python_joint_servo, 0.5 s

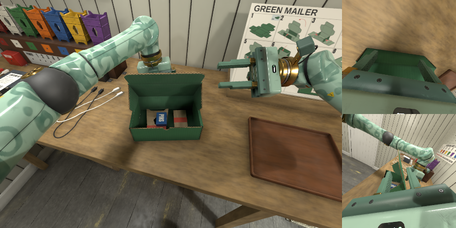R joints 56 55 -42 106 159 -63 96, 478 -131 253, 3 100 -8, 82 2 57, 40. L joints 90 4 -73 45 118 -111 -102, 617 39 89, -5 -17 -98, 3 -98 17, 110. Torso joints 296. Base. Head 0 49. Camera 161 0 468, 66 0 -75, 0 -100 0
right.servo_j([0.984, 0.968, -0.730, 1.850, 2.778, -1.098, 1.669])
right.gripper.move(0.040)
left.servo_j([1.576, 0.066, -1.271, 0.788, 2.058, -1.945, -1.788])
left.gripper.move(0.110)
torso.move(0.296)
base.move(0.000, 0.000, 0.000)
head.move(-0.002, 0.851)

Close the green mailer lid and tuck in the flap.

right.servo_j([0.986, 0.885, -0.719, 1.860, 2.661, -1.060, 1.737])
left.servo_j([1.546, 0.080, -1.279, 0.835, 2.031, -1.915, -1.782])
torso.move(0.295)
